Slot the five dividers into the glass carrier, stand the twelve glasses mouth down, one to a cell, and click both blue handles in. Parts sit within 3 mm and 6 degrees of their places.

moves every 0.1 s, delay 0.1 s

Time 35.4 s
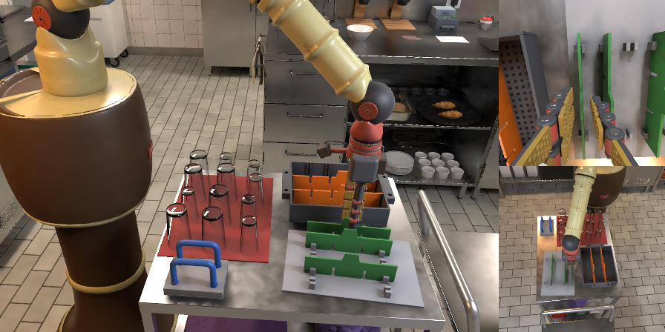C533 R558655441500600500486500401022e478523476

R498504501
hold
hold
R499498501
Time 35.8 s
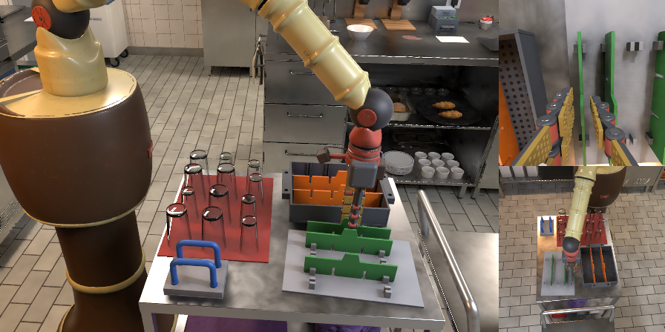C533 R557657442500600500486500401020e479525476

hold
hold
hold
hold
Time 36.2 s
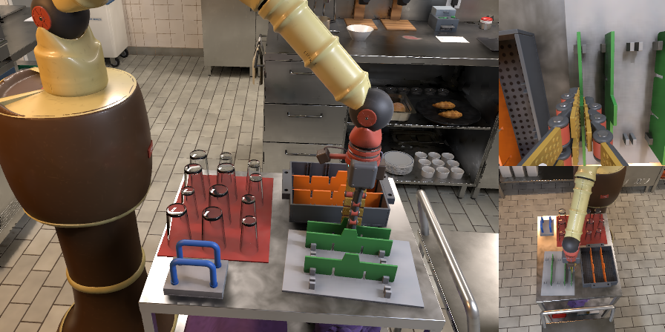C533 R557657442500600500486500401003e479525476

R498490501
R498480501
R499462502
R499452504500503500500
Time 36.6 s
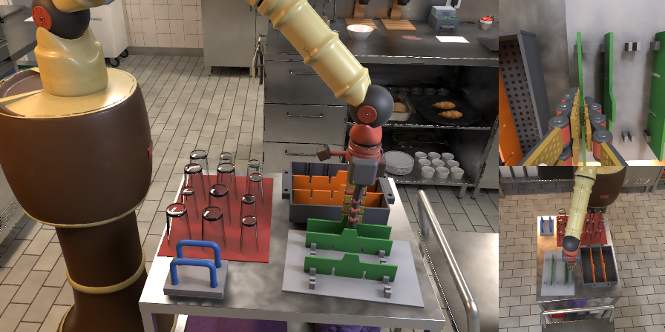C533 R557654442500600500486500401003e478523476

R502453511500512500500
R504467520500522501500
R507482529500531501500
R509491534500537500500
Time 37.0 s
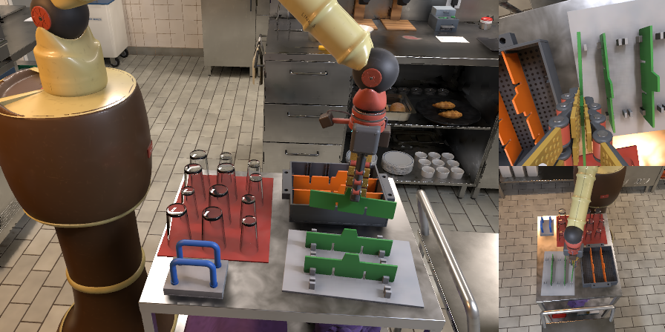C533 R558638446501600500470500405003e475512480

R509495537500540500500
R509495537500541500500
R508495537500541500500
R508496536500541499500
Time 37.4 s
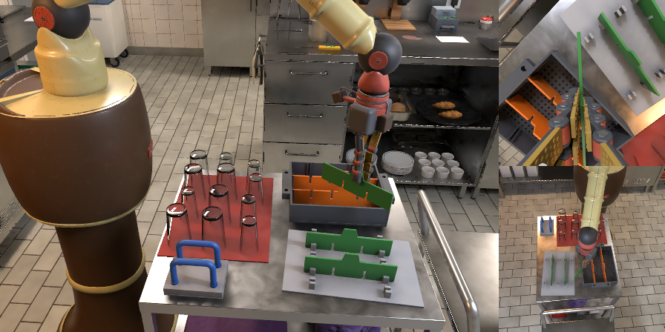C533 R563636460500600499425499434003e476511488

R508496536500541499500
R508497534501539499500
R507504528501531499500
R504511520501522500500
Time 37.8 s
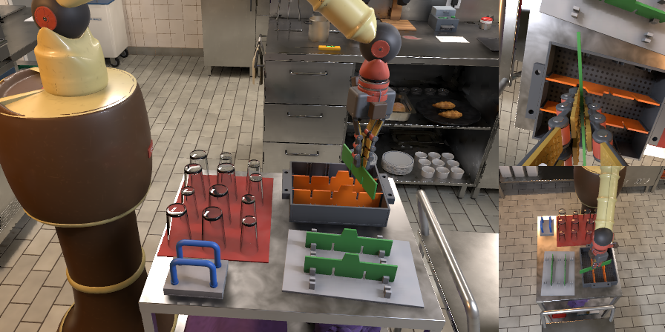C533 R566635474500600499401500485003e478510495

R501514511500513500500
R500511505
R499507501
R498503501
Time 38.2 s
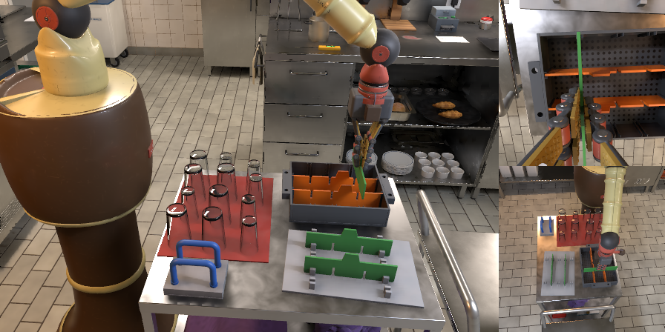C533 R568640480500600500400500507003e480513498

R498500500
R498499501500501500500
hold
hold
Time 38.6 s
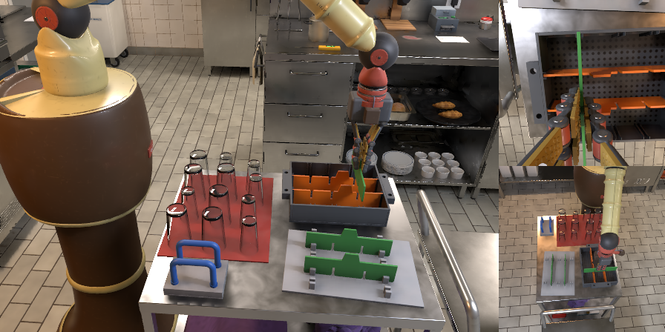C533 R568642480500600500400500507003e481514498

hold
hold
R499498500
R498498499
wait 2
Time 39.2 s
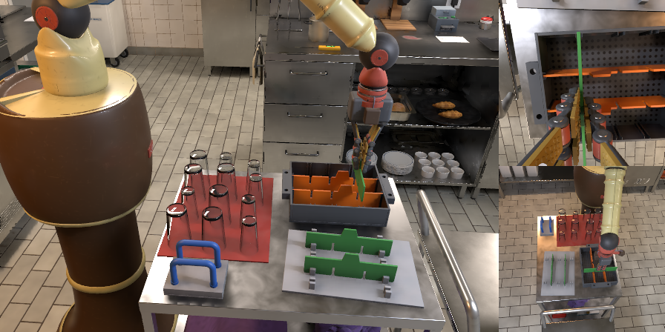C533 R568642480500600500400500508003e481514498

hold
R499502500
R499506500500499500500
R499509500
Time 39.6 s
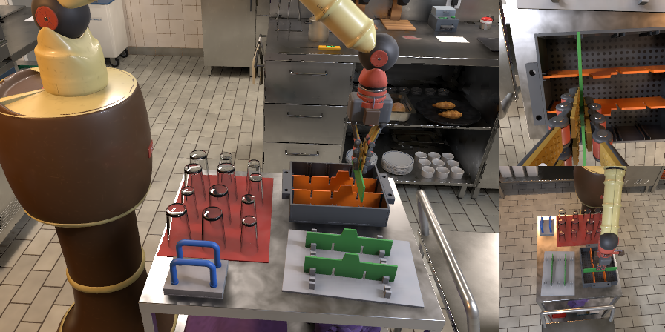C533 R568643479500600500400500508003e481514497

R499508500
R499509501
R498510501
R498512501
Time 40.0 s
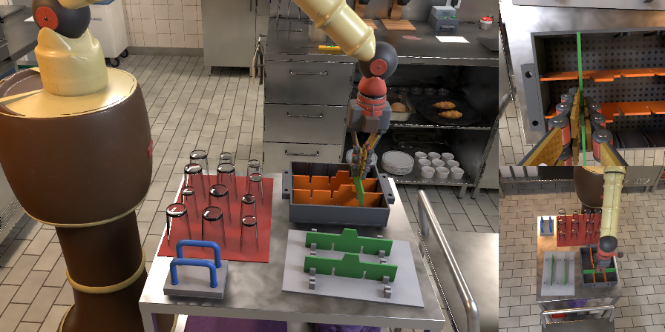C533 R568647479500600500400500507003e482517497

R499512500
R499512500
R499512501
R498511501
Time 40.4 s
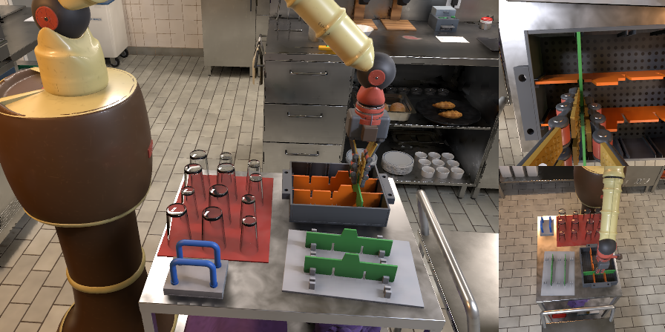C533 R568653479500600500400500507003e483521497

R498508501500500499500
R499504501
R499501501
hold
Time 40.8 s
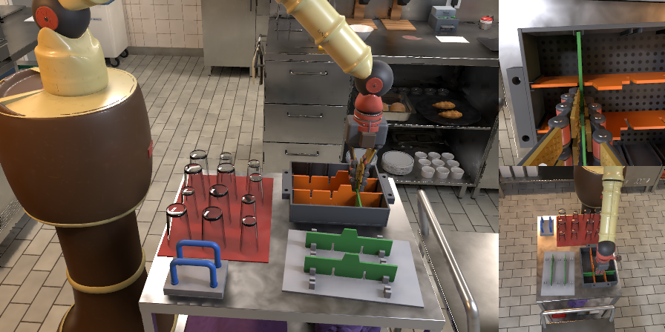C533 R568657479501600500400501507003e484523496

hold
R499500501500500500514
R499499501500500500508
hold
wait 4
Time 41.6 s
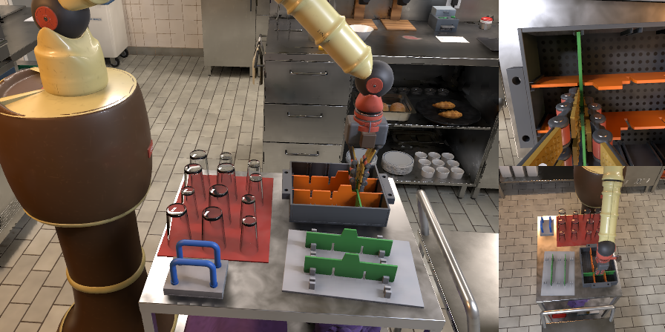C533 R568657479500600500400500507003e484524496

hold
hold
hold
hold
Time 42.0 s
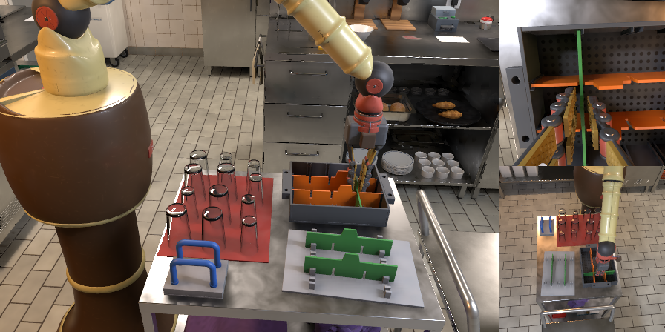C533 R568657479500600500400500507014e484524496

hold
R498490500
R498481499500499500500
R497469493500494500500
R494467486500487500508
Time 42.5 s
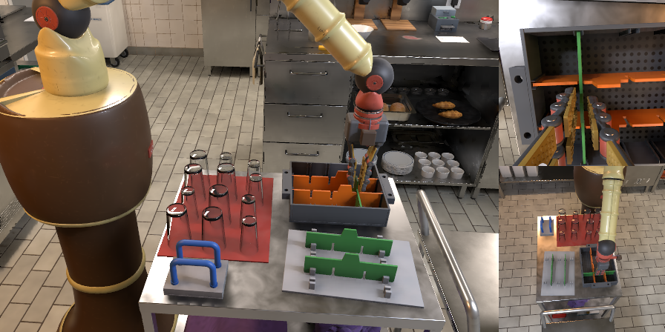C533 R568654479501600500400501506014e483521496

R492474473500476500500
R489487463500466501500
R488497457500460501500
R488499456500459500500
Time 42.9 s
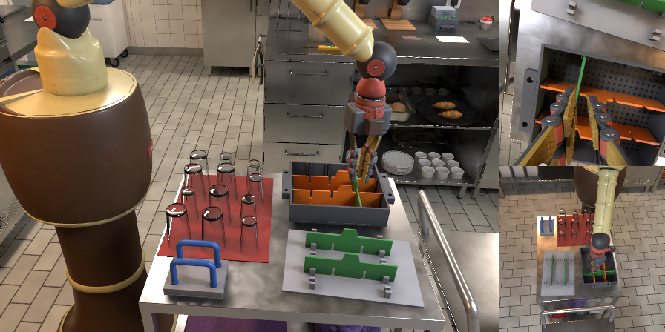C533 R565644469501600500403501475016e480515492

R487498456499459500500
R487496456499459500500
R487497458499459500500
R488498461499461500500
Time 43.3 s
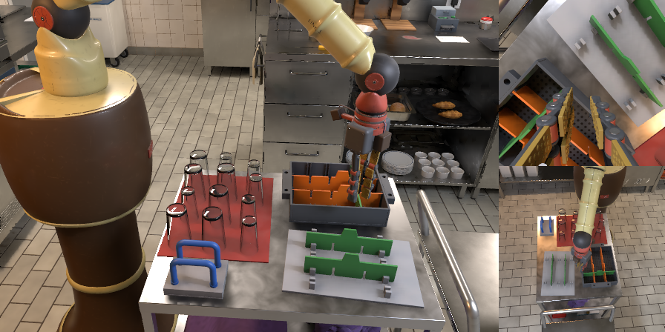C533 R561644451500600500433501426022e477516482

R490498467499468500500
R492498474499475500500
R495497483500483500500
R496497490500489500500
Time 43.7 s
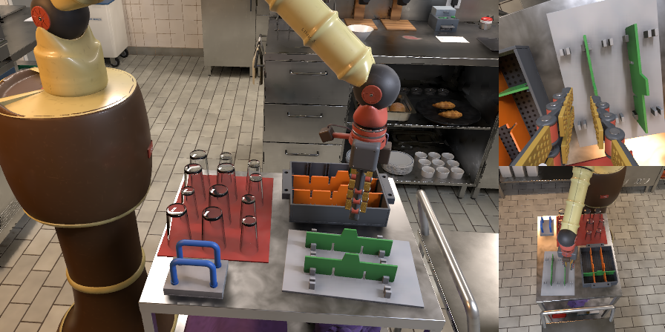C533 R557644436500600500473500404022e475518475

R497497495499493500500
R497499498499496500500
hold
hold
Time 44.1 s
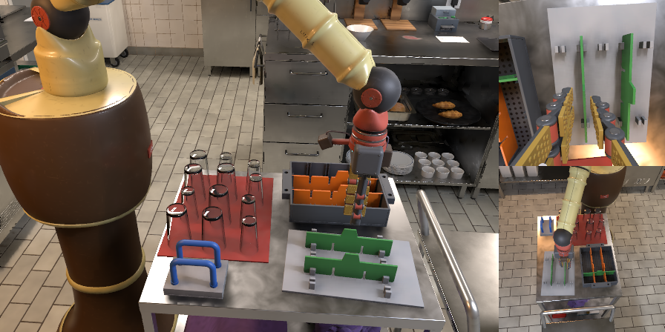C533 R556644433500600500485500401022e474518473

hold
R498502500
R498508499
R498516499
R498521499500499500500
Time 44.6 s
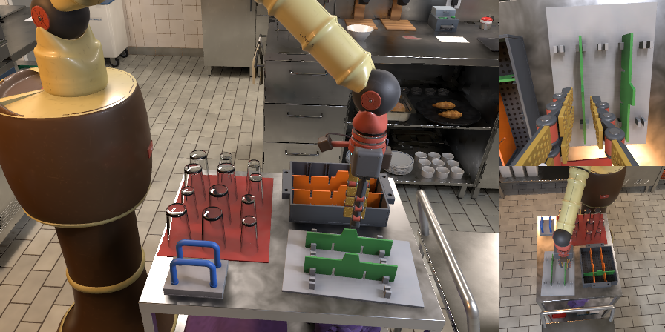C533 R556646432500600500485500401022e475520472

R499521500
R499517501
R499510502
R498506501500500500478
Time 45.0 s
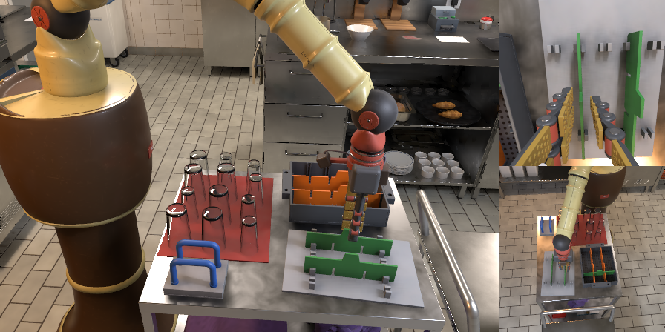C533 R556655432500600500486500401022e477526471

R498503501
hold
R499499501
R499498501
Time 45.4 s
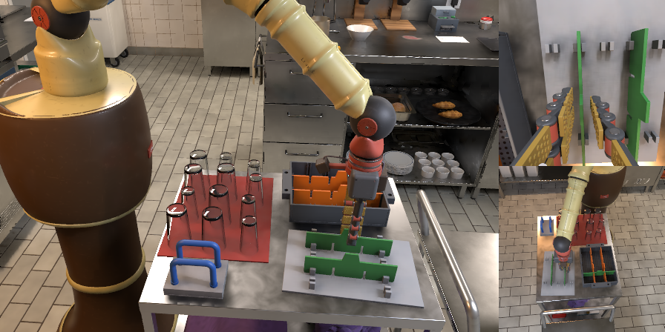C533 R556657432500600500486500401021e477528471

hold
hold
hold
hold
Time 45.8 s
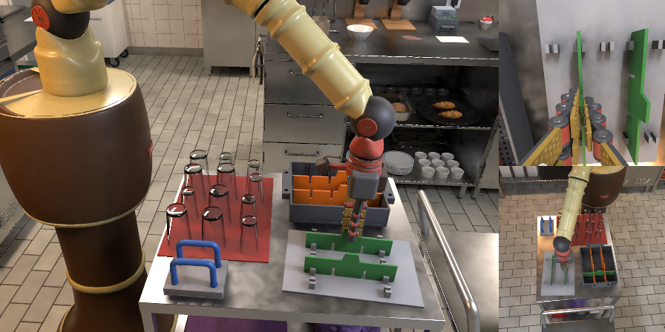C533 R556657432500600500486500401003e477528471

hold
hold
R499497501
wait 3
R499490502
R499480502
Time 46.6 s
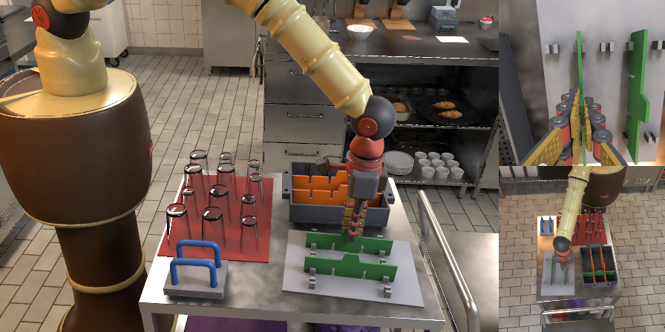C533 R556657432500600500486500401003e477528471

R499463502499501499500
R497454505500504500500
R497456515500513500500
R496470527500522501500
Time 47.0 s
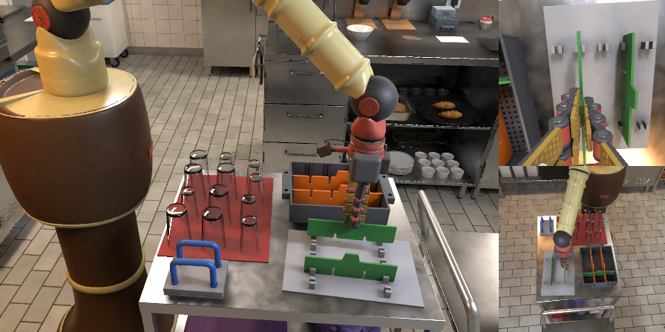C533 R556645433501600500484500401003e474518473

R496485538500532501500
R497492544500538500500
R496495547501540500500
R495494547501541500500
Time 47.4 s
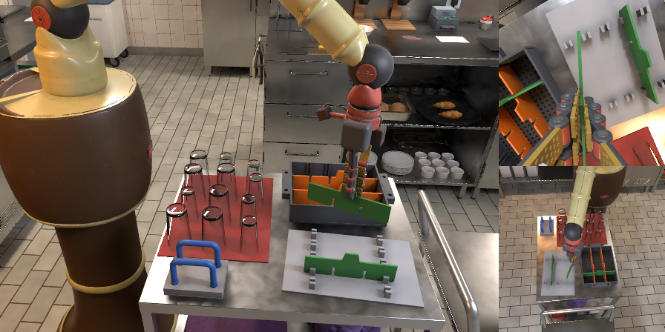C533 R555637446500600499446500416003e472509481

R494494546501541500500
R494495546501541500500
R495495545501540500500
R496496543500538500500
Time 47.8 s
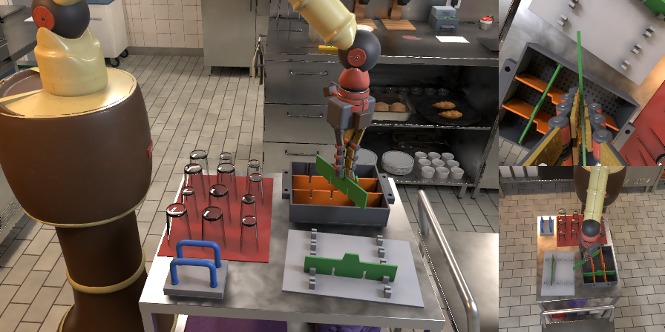C533 R553636465500600500409500460003e471503490

R496503535500531500500
R497509525500522500500
R497513513501512500500
R498512505501505500500
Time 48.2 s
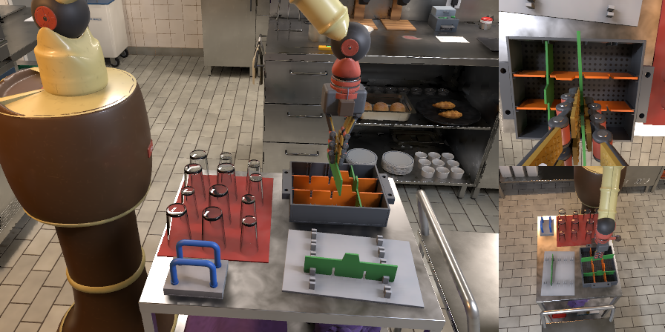C533 R552637479500600499400500503003e471502498

R498508500
R499504500
R499500500500500499500
hold
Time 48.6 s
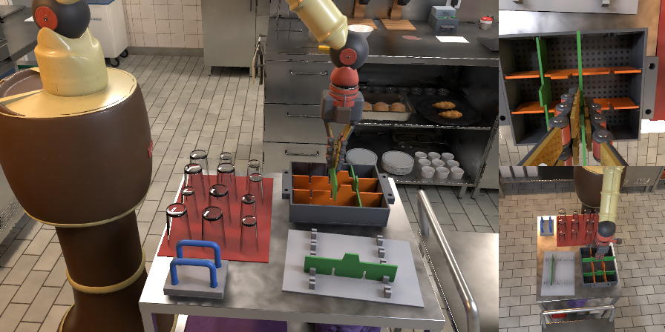C533 R552642481500600500400500507003e473504498

hold
hold
hold
hold
hold
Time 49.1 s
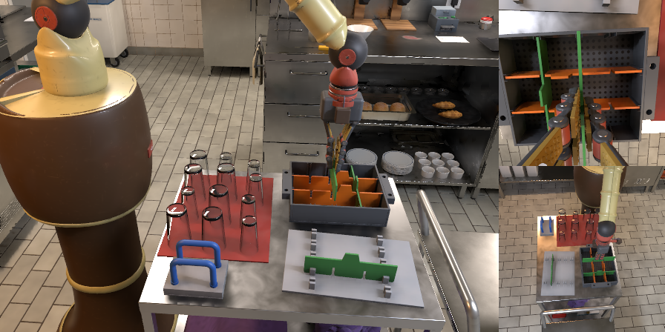C533 R552642481500600500400500507003e473504498

R499498500
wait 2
R498502500
R498505499
R498508499
R499509500
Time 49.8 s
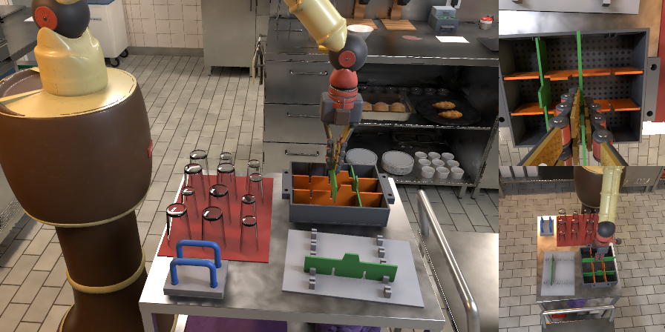C533 R552643480500600500400500507003e473505498

R498511501
R499512501
R499512500
R499511500
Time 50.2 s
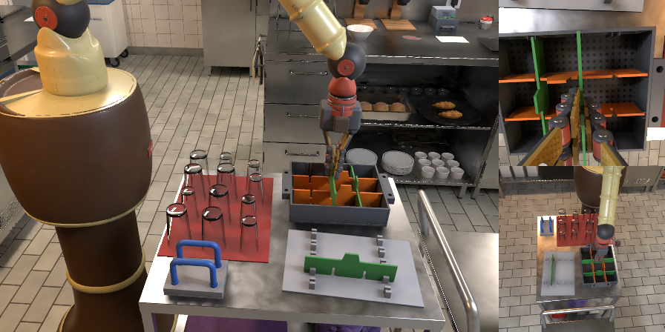C533 R552648480500600500400500507003e475508497

R499512500
R499512500
R499510500
R499508500
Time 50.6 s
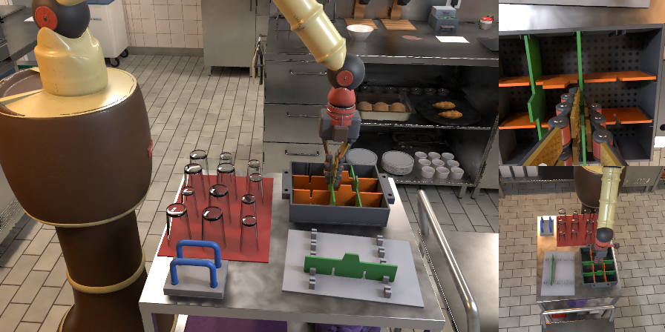C533 R552654480500600500400500507003e477511497

R498505500
R498502500
hold
hold
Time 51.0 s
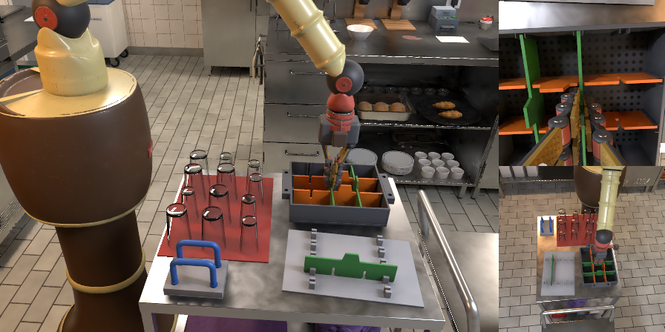C533 R552657480500600500400500507003e477513496

R499499500499500500514
R499499500499500500508
hold
hold
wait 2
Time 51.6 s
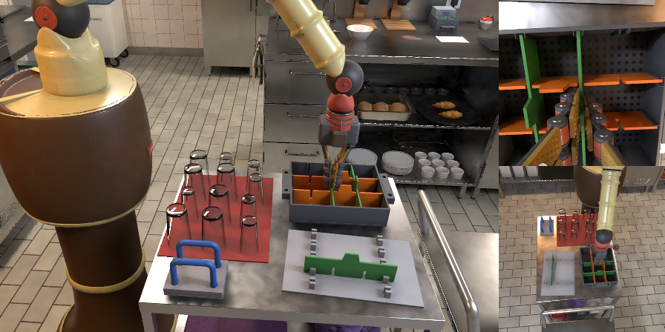C533 R552657480500600500400500507008e477513496

R499498501500500500500
hold
hold
hold
R499490500
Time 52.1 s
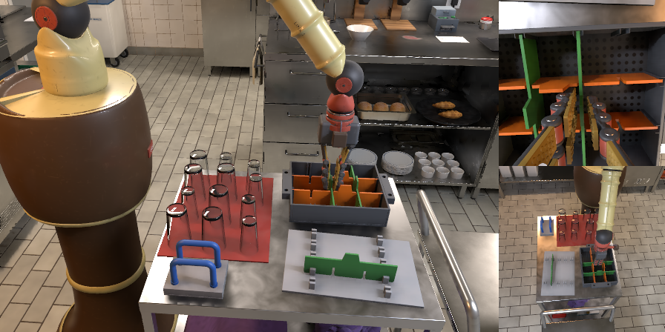C533 R552657480500600500400500507014e478513496

R499482499
R499471494500496500500
R497468488500491500508
R500473473500483500500
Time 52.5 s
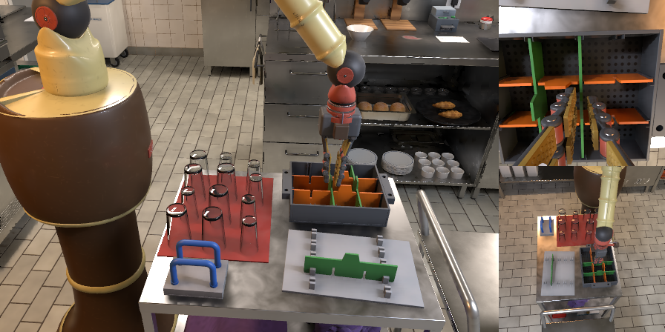C533 R552649479500600500400500504014e476510496

R500485460500474501500
R501495448500467501500
R501498443500463500500
R500498441500461500500
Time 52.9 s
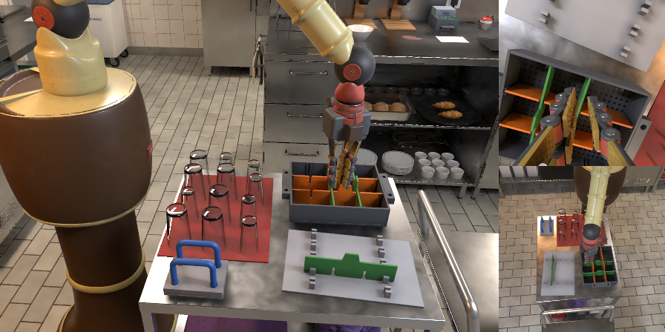C533 R552644462500600500406500466018e474508489

R500497441499461500500
R499497442499461500500
R500497443499462499500
R500498447499464499500
